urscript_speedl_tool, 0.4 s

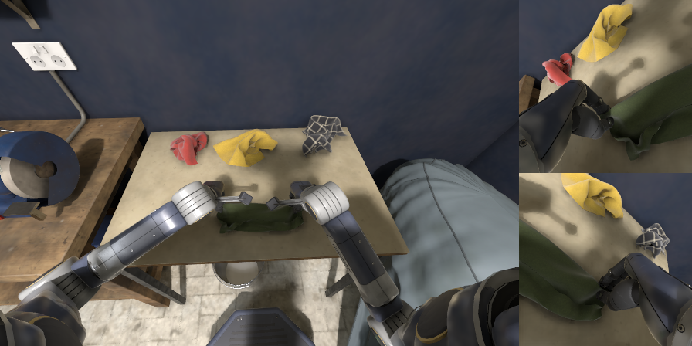R 111 564 332, 0 100 0, -6 0 100, 0, tips 16 37 125, 22 52 126, 4 52 126, -13 48 122, -28 49 109. L -122 565 335, 0 100 -1, 6 -1 -100, 0, tips 16 -39 124, 21 -50 126, 7 -47 126, -12 -47 122, -27 -88 110. Base. Head -3 50. Camera 1401, 0 77 64, 100 0 0

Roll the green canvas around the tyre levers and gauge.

speedl(in_tool([0.000, 0.000, 0.000, 0.00, 0.00, 0.00]), a=5) # right
rq_move(255) # right
set_thumb([0.000, 0.000, 0.000]) # right
set_index([0.000, 0.000, 0.000]) # right
set_middle([0.000, 0.000, 0.000]) # right
set_ring([0.000, 0.000, 0.000]) # right
set_little([0.000, 0.000, 0.000]) # right
speedl(in_tool([0.000, 0.000, 0.000, 0.00, 0.00, 0.00]), a=5) # left
rq_move(255) # left
set_thumb([0.000, 0.000, 0.000]) # left
set_index([0.000, 0.000, 0.000]) # left
set_middle([0.000, 0.000, 0.000]) # left
set_ring([0.000, 0.000, 0.000]) # left
set_little([0.000, 0.000, 0.000]) # left
set_base([0.000, 0.000, 0.000])
set_head([0.00, 0.00])
